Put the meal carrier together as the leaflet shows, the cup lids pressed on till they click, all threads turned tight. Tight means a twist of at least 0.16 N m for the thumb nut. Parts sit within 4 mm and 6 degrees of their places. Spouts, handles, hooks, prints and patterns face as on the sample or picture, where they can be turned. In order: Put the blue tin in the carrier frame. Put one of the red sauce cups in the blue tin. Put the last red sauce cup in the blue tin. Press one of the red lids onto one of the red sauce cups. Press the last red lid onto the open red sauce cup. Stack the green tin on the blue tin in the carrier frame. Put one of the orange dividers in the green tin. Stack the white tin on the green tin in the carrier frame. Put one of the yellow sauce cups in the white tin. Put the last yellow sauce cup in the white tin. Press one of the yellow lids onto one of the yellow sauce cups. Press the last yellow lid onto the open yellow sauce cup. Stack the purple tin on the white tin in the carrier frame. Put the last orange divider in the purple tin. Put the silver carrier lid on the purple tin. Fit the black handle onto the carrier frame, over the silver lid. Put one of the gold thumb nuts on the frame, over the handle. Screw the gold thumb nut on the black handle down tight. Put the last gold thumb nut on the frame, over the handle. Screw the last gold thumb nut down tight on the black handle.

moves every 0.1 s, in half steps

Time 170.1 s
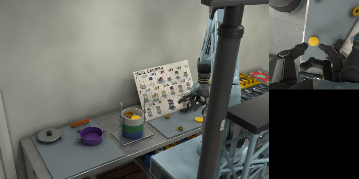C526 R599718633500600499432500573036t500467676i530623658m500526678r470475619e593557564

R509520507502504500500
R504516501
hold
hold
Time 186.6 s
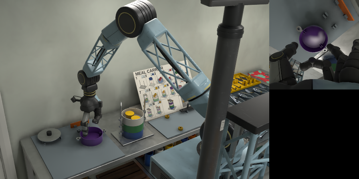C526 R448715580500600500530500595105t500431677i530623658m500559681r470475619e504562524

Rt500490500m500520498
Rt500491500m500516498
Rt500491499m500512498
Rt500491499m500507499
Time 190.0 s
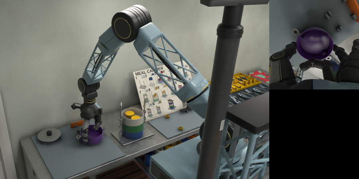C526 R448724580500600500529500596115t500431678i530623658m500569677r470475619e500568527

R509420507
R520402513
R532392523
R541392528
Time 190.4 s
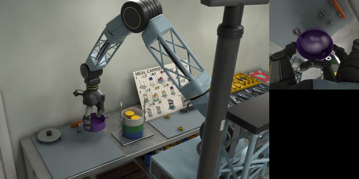C526 R453705583500600500529500596115t500431678i530623658m500569677r470475619e509557523

R544394531
R546396533
R546394533
R546396531
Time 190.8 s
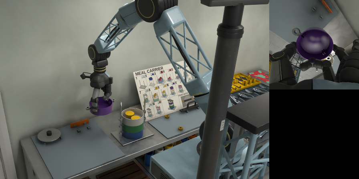C526 R462684589500600500529500596115t500431678i530623658m500569677r470475619e521547519

R548398530
R560410528
R577430525
R596456516500498500500
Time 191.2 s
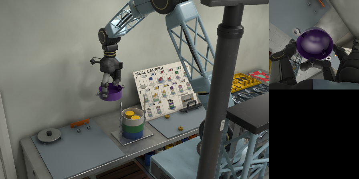C526 R475667595500600500529500596115t500431678i530623658m500569677r470475619e533539516

R607478506
R611494497
R604504491
R585508488
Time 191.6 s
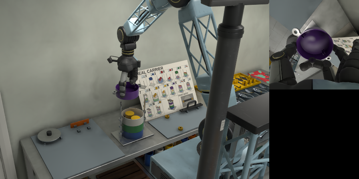C526 R496666594499600500528500596115t500431678i530623658m500569677r470475619e545533512

R563506487
R537504492
R515502495
hold
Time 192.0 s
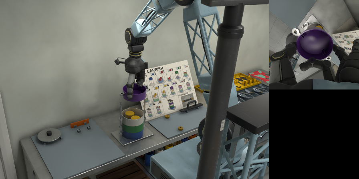C526 R503667593499600500528500596115t500431678i530623658m500569677r470475619e549531510

R498498500500500498500
hold
hold
hold
hold
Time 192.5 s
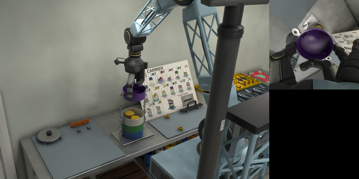C526 R503667593500600500528500596115t500431678i530623658m500569677r470475619e549531511

R497508509496500501500
R494520515494502503500
R494536515
R499544506
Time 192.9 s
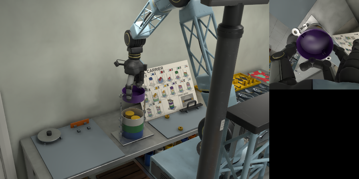C526 R502672595499600497529503596115t500431678i530623658m500569677r470475619e546533515

R500538500
R500530500500500500500
R500520502
R502514500
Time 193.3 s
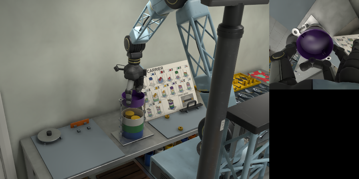C526 R502678595499600497529503596115t500431678i530623658m500569677r470475619e544535518

R502508500
R502508500
R500508500
R500508500
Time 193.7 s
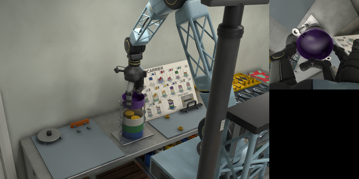C526 R502680595499600497529503596115t500431678i530623658m500569677r470475619e543536519

hold
hold
hold
R500514500
R500532500
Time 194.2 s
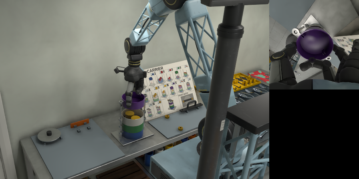C526 R502681595499600498529503596115t500431678i530623658m500569677r470475619e542536519

R500552500
R500558500
R502550498
R500534498
